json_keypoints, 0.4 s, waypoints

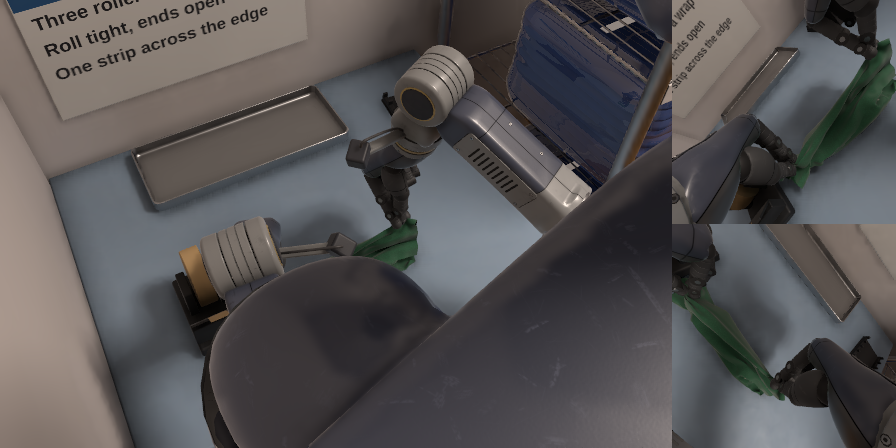R 436 -50 930, -38 -9 -92, 90 21 -39, 0, tips 14 50 122, 24 46 124, 4 51 127, -10 43 56, -22 42 51. L 439 143 906, 0 1 -100, -95 33 1, 0, tips 15 -37 126, 24 -48 125, 8 -49 127, -10 -43 56, -22 -42 51. Base. Camera -54 265 1643, 57 -25 -78, -44 -90 -3
{"right": {"points": [482.1, -39.2, 1040.5, 427.2, -52.0, 934.1, 445.1, -47.8, 926.3], "thumb": [14.3, 50.2, 122.5], "index": [24.3, 45.5, 124.1], "middle": [3.6, 51.4, 126.7], "ring": [-10.1, 43.4, 55.6], "little": [-22.0, 41.8, 50.7]}, "left": {"points": [439.8, 142.4, 1025.8, 429.9, 146.4, 905.8, 448.8, 139.9, 905.7], "thumb": [15.0, -36.9, 126.4], "index": [24.0, -48.3, 125.0], "middle": [7.5, -49.2, 126.8], "ring": [-10.1, -42.9, 55.8], "little": [-21.8, -41.6, 51.0]}, "base": [0.0, 0.0, 0.000]}

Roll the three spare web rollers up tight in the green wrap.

{"right": {"points": [484.7, -37.3, 1038.0, 424.6, -51.3, 934.6, 442.1, -47.0, 925.8], "thumb": [17.2, 65.9, 115.0], "index": [20.7, 37.9, 121.1], "middle": [5.5, 40.0, 119.5], "ring": [-10.2, 43.6, 55.5], "little": [-21.6, 41.8, 50.6]}, "left": {"points": [435.9, 142.0, 1023.6, 426.1, 145.9, 903.6, 445.0, 139.4, 903.5], "thumb": [17.9, -67.7, 114.4], "index": [20.7, -39.5, 121.4], "middle": [4.5, -35.8, 119.3], "ring": [-10.2, -43.1, 55.4], "little": [-21.4, -41.6, 51.0]}, "base": [-0.2, -0.1, 0.000]}
